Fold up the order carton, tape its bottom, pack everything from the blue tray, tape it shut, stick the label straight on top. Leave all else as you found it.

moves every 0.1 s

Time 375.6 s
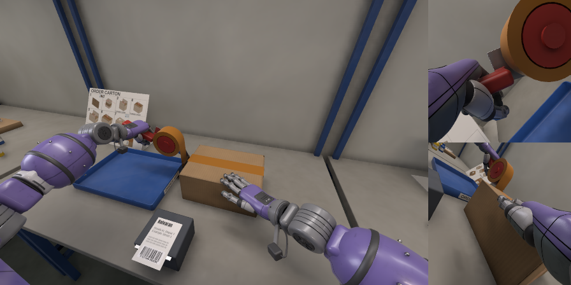C531 R520611334475590536449456574030t555604574i527644597m505653601r483645598e594576244 L431589403503587550448544426000t517463624i520461601m507464568r491467563e399565291 E523532

Ri499492508r500496505 L504457500505500519500
L507453499505500519500
Rm500493508r501495505 L506449499504500515500
Rr501491509 L503447500503500510500
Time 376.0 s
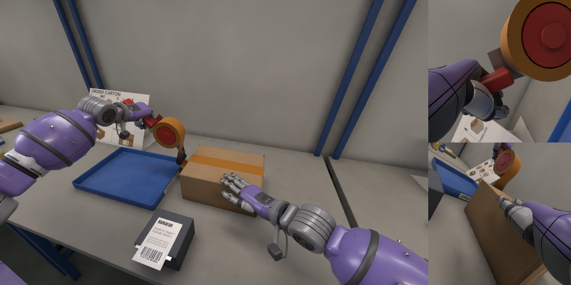C531 R520611334475590537449456574030t555604574i527644597m504654601r482645598e594577244 L432570403479580557437534430000t517463624i520461601m507464567r491467563e398558294 E523532

Rr501492507 L501446500501500506500
Rr500496504 L500448500500500504500
Rr501496504 L501468500500500502500
L501489501
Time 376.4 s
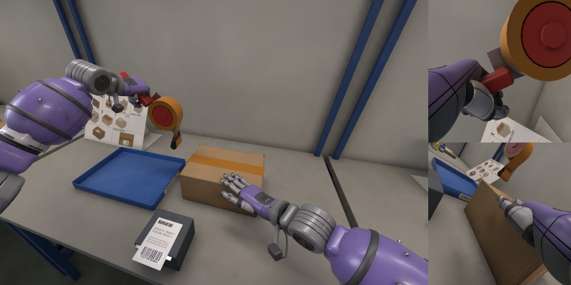C531 R520611334475590537449456574030t555604574i527643597m504654602r482645597e594577244 L432550403473576559435530430000t517463624i520461601m507463567r491467563e401552299 E523532

Lm498496497
Lm497496497
Lm497496497
Li499505494m498497495
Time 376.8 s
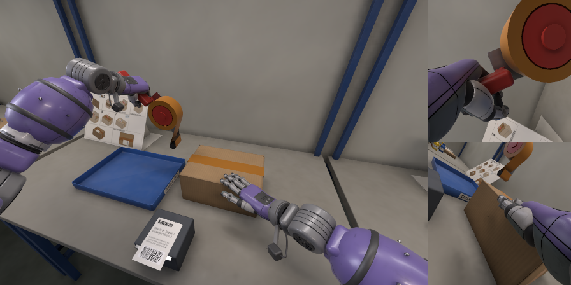C531 R520611334475590537449456574030t555604574i527643597m504654602r482645597e594577244 L432550403472576559435530431000t517463624i520461601m504462568r491467563e401552299 E523532

Rm501493507 Li499504494m500497494
L500501501m502498493
Ri500492508
L501501501
